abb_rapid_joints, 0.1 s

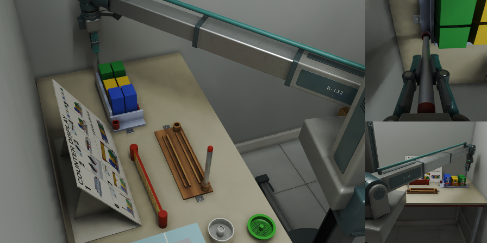R joints -56 94 285 285 0 -94 -46, 623 852 1022, -1 0 -100, -98 -20 1, 14. Torso joints 691. Base. Camera -703 764 1963, 69 -13 -71, -15 -99 4
MoveAbsJ [-56.0,93.8,285.1,285.1,0.1,-94.2,-45.6], vmax, fine, tool0;
g_MoveTo 14.5;
Set_torso [691.0];
Set_base [0.0,0.0,0.0];

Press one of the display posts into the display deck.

MoveAbsJ [-56.0,93.5,284.8,284.8,0.1,-93.8,-45.6], vmax, fine, tool0;
g_MoveTo 0.0;
Set_base [-0.1,0.0,0.0];
